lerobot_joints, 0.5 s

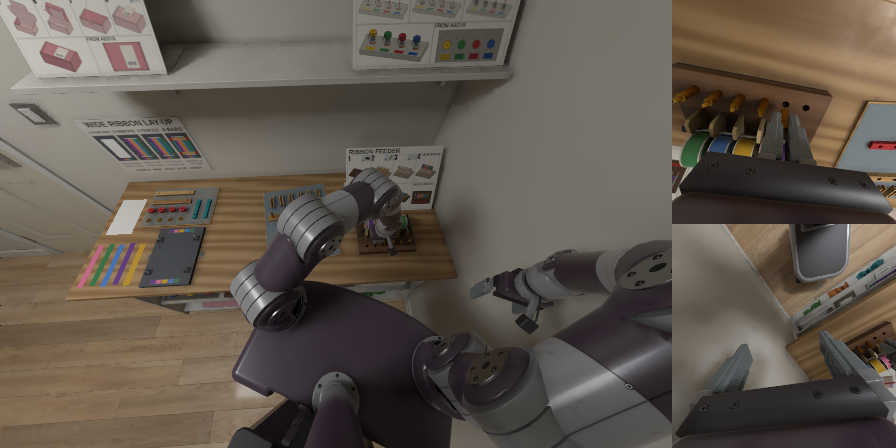R joints 31 -13 47 115 0 31 -31, 277 -320 307, 0 0 -100, 0 100 0, 94. L joints -28 51 40 67 -26 18 77, 461 13 81, 15 8 -99, -42 91 1, 10. Torso joints 855. Base. Head 21 59. Camera 5 22 915, 48 19 -86, 36 -93 0
{"right_j1.pos": 31.0, "right_j2.pos": -13.2, "right_j3.pos": 47.2, "right_j4.pos": 114.7, "right_j5.pos": -0.1, "right_j6.pos": 31.3, "right_j7.pos": -30.9, "right_grip.pos": 100, "left_j1.pos": -27.5, "left_j2.pos": 50.8, "left_j3.pos": 40.2, "left_j4.pos": 67.2, "left_j5.pos": -26.0, "left_j6.pos": 17.8, "left_j7.pos": 76.6, "left_grip.pos": 11, "t1.pos": 854.6, "forward.pos": 0.0, "left.pos": 0.0, "turn_left.pos": 0.0, "pan.pos": 21.0, "tilt.pos": 59.1}

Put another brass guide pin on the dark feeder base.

{"right_j1.pos": 31.1, "right_j2.pos": -13.4, "right_j3.pos": 47.0, "right_j4.pos": 114.8, "right_j5.pos": -0.1, "right_j6.pos": 31.7, "right_j7.pos": -31.0, "right_grip.pos": 100, "left_j1.pos": -27.7, "left_j2.pos": 51.8, "left_j3.pos": 40.1, "left_j4.pos": 67.2, "left_j5.pos": -28.7, "left_j6.pos": 16.7, "left_j7.pos": 79.6, "left_grip.pos": 0, "t1.pos": 852.9, "forward.pos": 0.0, "left.pos": 0.2, "turn_left.pos": 0.0, "pan.pos": 21.0, "tilt.pos": 59.1}
